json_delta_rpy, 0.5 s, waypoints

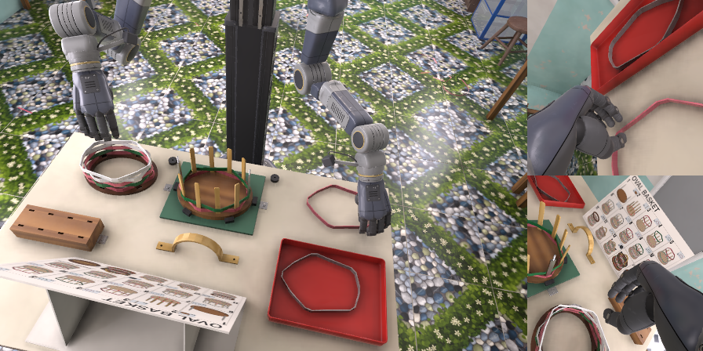R 429 -232 218, 0 0 -100, 87 49 0, 17, tips 15 31 124, 21 63 126, 4 63 125, -13 63 121, -28 66 109. L 437 408 25, -3 17 -99, -98 -18 0, 17, tips 15 -31 124, 21 -63 126, 4 -63 125, -13 -63 121, -28 -66 110. Base. Camera 977 170 813, -63 -5 -77, -16 98 7

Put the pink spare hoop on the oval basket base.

{"right": {"position": {"x": -0.1, "y": -0.2, "z": 0.0}, "thumb": {"thumb_x": -0.1, "thumb_y": -0.1, "thumb_z": 0.0}, "index": {"index_x": -0.5, "index_y": 0.2, "index_z": 0.0}, "ring": {"ring_x": 0.0, "ring_y": -0.6, "ring_z": 0.0}, "little": {"little_x": 0.1, "little_y": 0.1, "little_z": 0.0}}, "left": {"position": {"x": -0.1, "y": -0.2, "z": -8.7}, "rotation": {"roll": 0.0, "pitch": -0.1, "yaw": 0.0}, "grip": 0.10, "thumb": {"thumb_x": 0.0, "thumb_y": -3.5, "thumb_z": 0.0}, "index": {"index_x": 0.0, "index_y": 5.3, "index_z": -0.1}, "middle": {"middle_x": 0.0, "middle_y": 4.5, "middle_z": 0.0}, "ring": {"ring_x": 0.0, "ring_y": 3.5, "ring_z": 0.0}, "little": {"little_x": 0.0, "little_y": 5.5, "little_z": 0.0}}}
